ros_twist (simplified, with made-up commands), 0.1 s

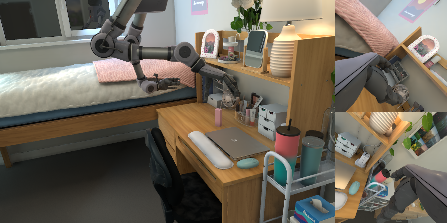R 246 -293 1135, 15 -15 -98, 98 -10 16, 96, tips 15 -12 123, 26 105 124, 5 106 125, -16 106 122, -40 102 103. L 169 466 1022, 99 -13 -9, -13 -99 0, 72, tips 15 -3 125, 24 -90 126, 5 -90 125, -15 -91 122, -37 -91 109. Base. Camera -25 -1236 1434, 6 94 -34, 99 -9 -6

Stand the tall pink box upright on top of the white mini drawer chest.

right_twist: {linear: {x: 0.000, y: 0.000, z: 0.000}, angular: {x: 0.00, y: 0.00, z: 0.00}}
right_gripper: {position: 0.096}
right_thumb: {thumb_x: 0.000, thumb_y: 0.000, thumb_z: 0.000}
right_index: {index_x: 0.000, index_y: 0.000, index_z: 0.000}
right_middle: {middle_x: 0.000, middle_y: 0.000, middle_z: 0.000}
right_ring: {ring_x: 0.000, ring_y: 0.000, ring_z: 0.000}
right_little: {little_x: 0.000, little_y: 0.000, little_z: 0.000}
left_twist: {linear: {x: 0.000, y: 0.000, z: 0.000}, angular: {x: 0.00, y: 0.00, z: 0.00}}
left_gripper: {position: 0.072}
left_thumb: {thumb_x: 0.000, thumb_y: 0.000, thumb_z: 0.000}
left_index: {index_x: 0.000, index_y: 0.000, index_z: 0.000}
left_middle: {middle_x: 0.000, middle_y: 0.000, middle_z: 0.000}
left_ring: {ring_x: 0.000, ring_y: 0.000, ring_z: 0.000}
left_little: {little_x: 0.000, little_y: 0.000, little_z: 0.000}
cmd_vel: {linear: {x: -0.084, y: 0.010}, angular: {z: -0.55}}
